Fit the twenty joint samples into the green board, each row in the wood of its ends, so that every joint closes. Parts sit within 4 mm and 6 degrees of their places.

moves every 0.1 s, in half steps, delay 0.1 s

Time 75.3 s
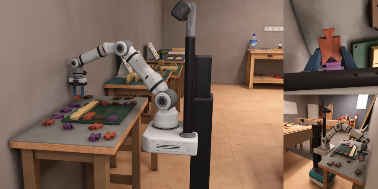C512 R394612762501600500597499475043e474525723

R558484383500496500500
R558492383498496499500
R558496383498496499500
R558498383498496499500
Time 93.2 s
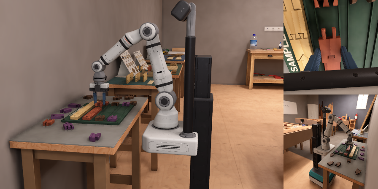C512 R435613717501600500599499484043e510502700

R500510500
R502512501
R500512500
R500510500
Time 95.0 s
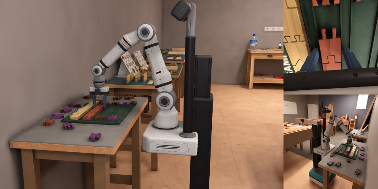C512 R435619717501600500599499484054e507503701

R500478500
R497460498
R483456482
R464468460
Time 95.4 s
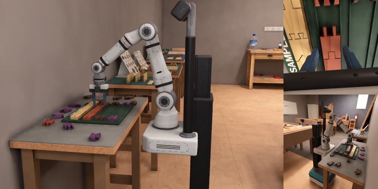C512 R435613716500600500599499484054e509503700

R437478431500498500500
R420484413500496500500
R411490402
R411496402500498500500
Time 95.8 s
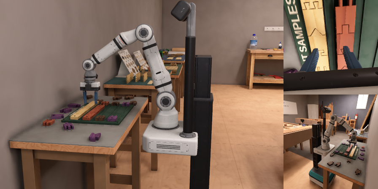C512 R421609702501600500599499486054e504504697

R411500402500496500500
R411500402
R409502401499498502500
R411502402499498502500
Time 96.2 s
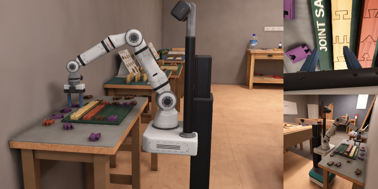C512 R403609682501600501599499488054e489510690

R411504402497496501500
R411506405
R419510415499498502500
R432512428499498502500
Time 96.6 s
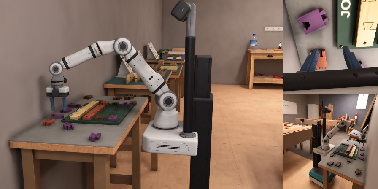C512 R385610662501600500599499490054e473522682

R451512447
R468512465
R483508482
hold
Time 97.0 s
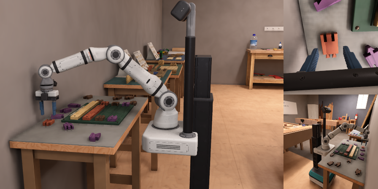C512 R375612652501600500600499490054e463532675

hold
hold
hold
R502522501500498500500
R502544501
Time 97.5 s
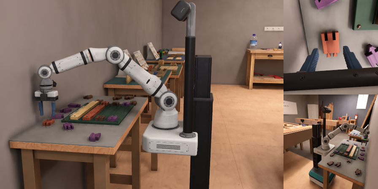C512 R375613652501600500600499490054e463533675

R500550500
R500540500500500500480
R500524500
hold
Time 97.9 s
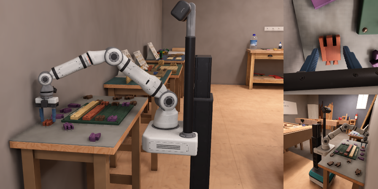C512 R375622652501600500600499491054e461535674

hold
hold
R500500500
hold
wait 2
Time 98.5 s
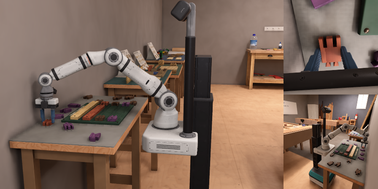C512 R375623652501600500600499491043e461535674

R500470500
R503442502500496500500
R517434518500480500500
R532450539500460500500
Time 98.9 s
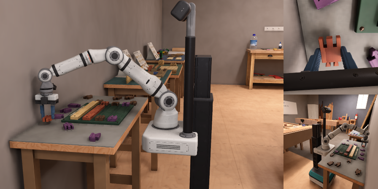C512 R376615652501600500600499494043e462533675

R549464565500432500500
R563474583500412500500
R571486593501402498500
R573492594501400498500
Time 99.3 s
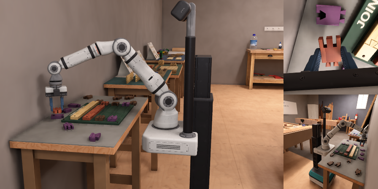C512 R386608666500600499590500543043e472523681

R573496594501398498500
R573498594501398498500
R571500593503398499500
R571500593502400501500
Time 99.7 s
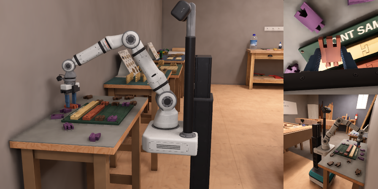C512 R401608685501600499539500592043e485513690

R573498594500400500500
R573498594501398498500
R569500592501398498500
R572502591503398499500
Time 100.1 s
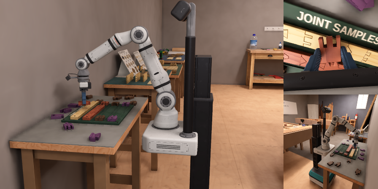C512 R416608704500600499468501595043e497507697

R571504593503398499500
R569506592503400499500
R561512582501412498500
R553516570501424498500
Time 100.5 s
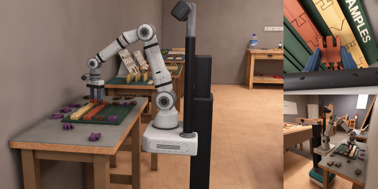C512 R430609723500600500414501551043e507503701

R539516551501444498500
R525514535502462501500
R513510518500480500500
hold
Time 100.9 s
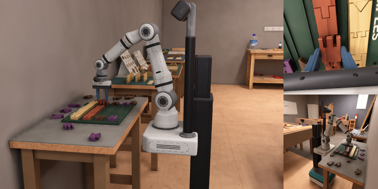C512 R438612733500600500402500517043e510503704

hold
hold
hold
R500502500
R500506500
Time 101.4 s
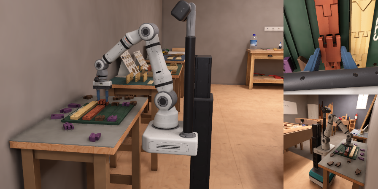C512 R438612733501600500401501516043e510503704

R500508500
R500508500
R500510500
R500510500
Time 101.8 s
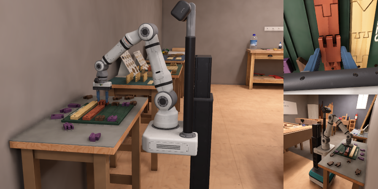C512 R438614733501600500401501516043e509503705

R500510500
R501510498
R500510500
R500510500
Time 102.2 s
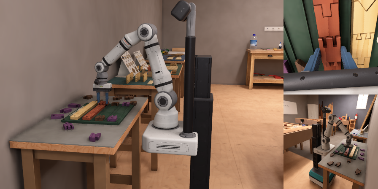C512 R438616733501600500401501516043e508503705

R500510500
R500510500
R500506500502498501500
hold
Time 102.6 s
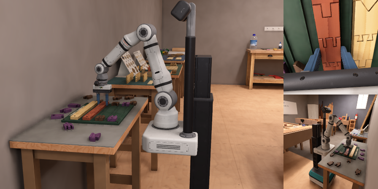C512 R438619733501600500401501516043e507504705

R500500500500500500500
hold
hold
R500500500500500500511
hold
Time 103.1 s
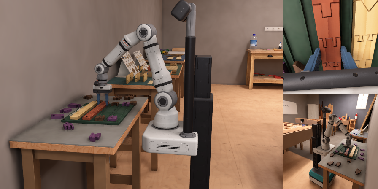C512 R438619733501600500401501516043e507504705

hold
hold
hold
R500498500
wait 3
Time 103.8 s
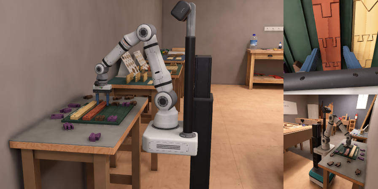C512 R438618733501600500401501516054e507504705

R500480500
R502462504
R514456523502504501500
R526466548500508500500
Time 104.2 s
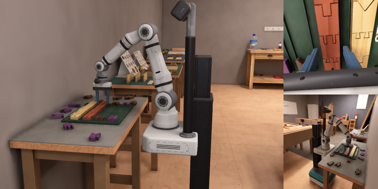C512 R438614733501600500401501516054e509503705

R541476576500512500500
R552486597500514500500
R558492609500516500500
R559496612501518498500
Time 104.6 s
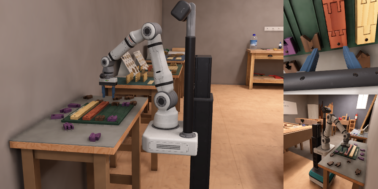C512 R447609750500600499403500524054e514502707

R558498613501518498500
R559500612501518498500
R559500612500518500500
R559502612501518498500
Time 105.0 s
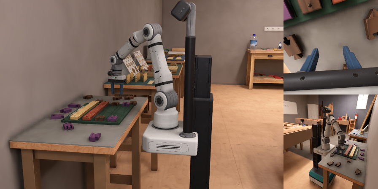C512 R459609773500600499407501537054e515503714

R558504613501516498500
R557508611503516499500
R552510597502516501500
R544512583501514498500
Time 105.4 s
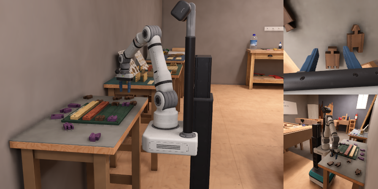C512 R471610795500600499412500548054e515506725

R531514563501510498500
R521514542
R510506521
R505502508
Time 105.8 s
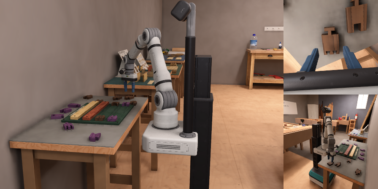C512 R477612807500600499415501553054e515509734

R499500502500502500500
R500500500
hold
R500504500
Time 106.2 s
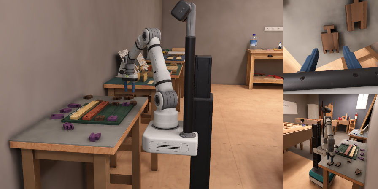C512 R477612807500600499415501553054e514510735

R501522498
R500542500
R500548500
R500540500500500500480
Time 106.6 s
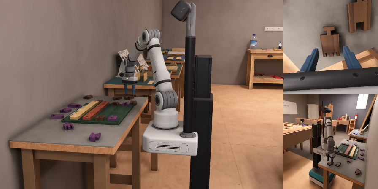C512 R477618807500600499415501553054e514511736

R500524500
hold
hold
hold
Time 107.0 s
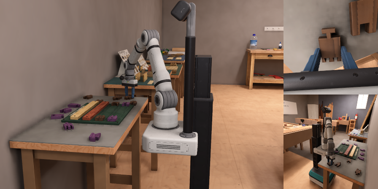C512 R477622807500600499415501553043e512512739

R500500500
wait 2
R500470500
R499444494500502500500
R495434471500516500500
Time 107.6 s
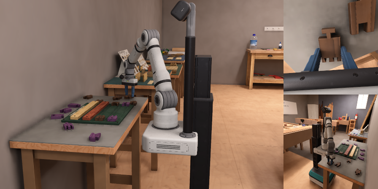C512 R477619807500600499416501554043e513512738

R488448440500534500500
R476464404500554500500
R471476375500570500500
R468486361500578500500
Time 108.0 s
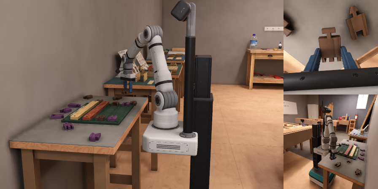C512 R473609793500600500434500575043e516506726

R468492361497580501500
R468496361497582501500
R468500361497582501500
R469500359499580502500
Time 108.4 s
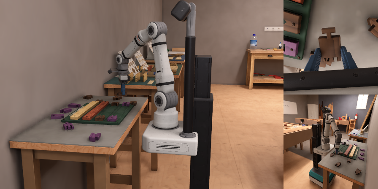C512 R467607764501600500486500599043e522501709

R468500361499580502500
R467500360497580501500
R467500360497580501500
R467500360497580501500
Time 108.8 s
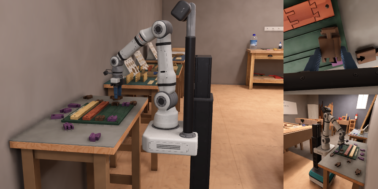C512 R461608735501600501542499591043e529499698

R469500359496580502500
R467502360496582502500
R467502360497582501500
R467504360497580501500
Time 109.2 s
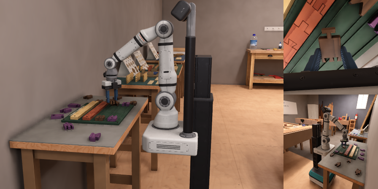C512 R454608707501600501585499553043e532499695

R468508361499578502500
R471514375499572502500
R474518393497560501500
R479518422497544501500
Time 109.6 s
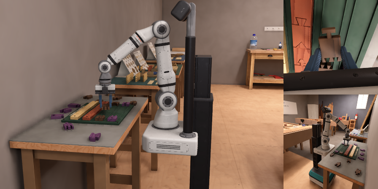C512 R448610680501600502600499503043e526499693

R486516448497530501500
R491510473497516501500
hold
hold
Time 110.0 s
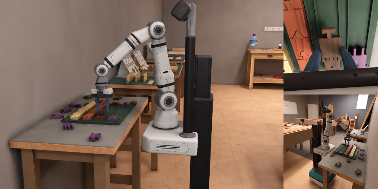C512 R446612671501600500599499484043e520500690

hold
R500500500
R501502498
R501506498
R498508499
R498510499
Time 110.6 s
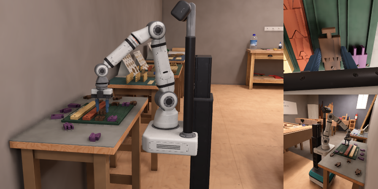C512 R446613671501600500599499484043e519500690

R500510500
R502510501
R500510500
R500510500
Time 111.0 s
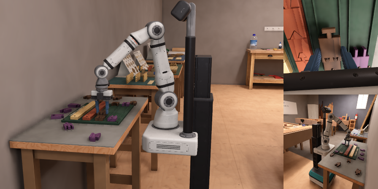C512 R446615671501600500599499484043e518501690

R500510500
R500510500
R500510500
R500508500
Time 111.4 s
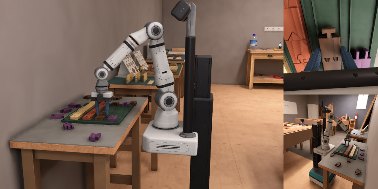C512 R446617671501600500599499484043e516501689

hold
hold
R500500500500500500511
hold
hold
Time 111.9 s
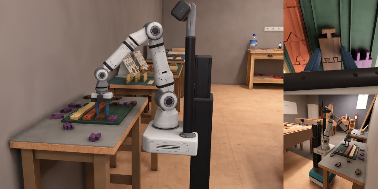C512 R446618671501600500599499484043e515501689

hold
hold
hold
R500480500
R500462504
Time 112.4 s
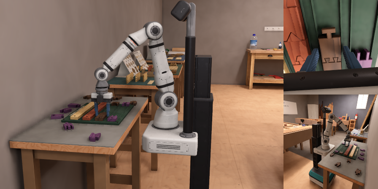C512 R446618671501600500599499484054e515501689

R494456525
R483466553500502500500
R468478587500506500500
R462484611500506500500
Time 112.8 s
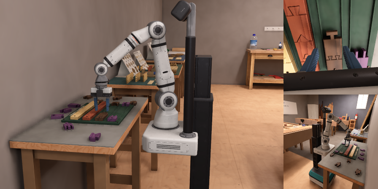C512 R444611676501600500599499484054e520500691

R458490625502506501500
R458496628503506499500
R458500628503506499500
R457500627500506500500
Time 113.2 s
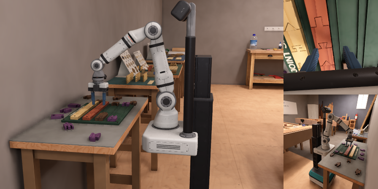C512 R436609700501600500598499479054e515501695

R457500627502506501500
R458500628502506501500
R458500628502504501500
R457500627502506501500
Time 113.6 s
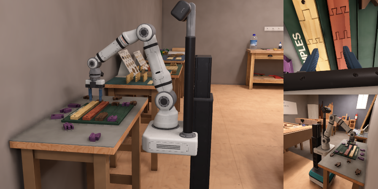C512 R427609726501600499597499475054e505504703

R457502627503506499500
R457502627503506499500
R456502628500506500500
R457500627500506500500
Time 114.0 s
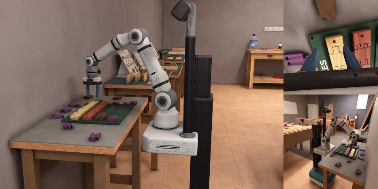C512 R418609752501600499596499471054e494510715

R457502627502506501500
R457502627
R457504627502506501500
R459508623
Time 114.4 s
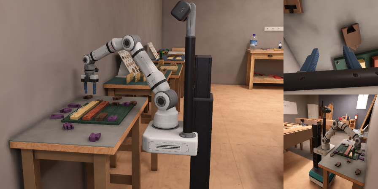C512 R410609778500600499595499468054e483521729

R465510610503506499500
R468512594
R476512568502504501500
R484512547
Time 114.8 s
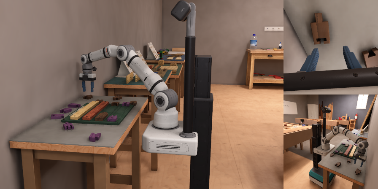C512 R402610801501600499593499464054e473537743

R492506523
R497502508500500500500
R500500500
hold
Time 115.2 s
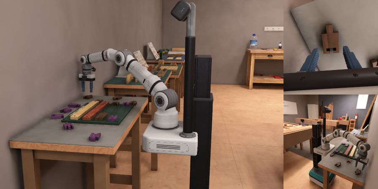C512 R400612807500600499593499463054e471544748

R500504500
R500524500
R500544500
R500550500
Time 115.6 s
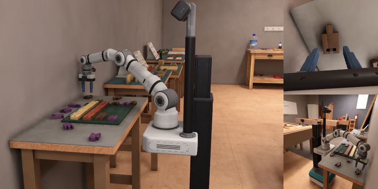C512 R400614807500600499593499463054e471545748

R500538500500500500480
R500522500
R500510500
hold
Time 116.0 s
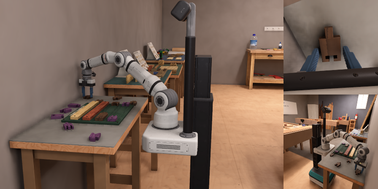C512 R400622807501600499593499463049e470546749

hold
hold
hold
R500470500
R503444495
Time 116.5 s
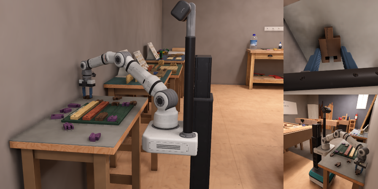C512 R400623807501600499593499463043e470546749

R512434474500498500500
R522448447
R533464415500496500500
R542474389500494500500
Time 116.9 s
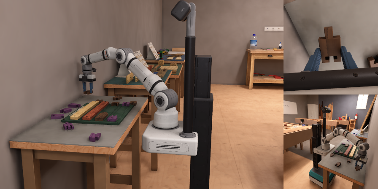C512 R402612802501600499593499464043e473538744

R548484377500492500500
R549490375500494500500
R549496375498494499500
R549498375498494499500
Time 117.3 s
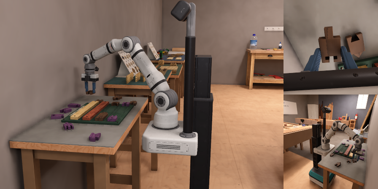C512 R411608778500600500595500468043e484520728

R549500375498494499500
R549500375498494499500
R548498377498494499500
R548498377498494499500
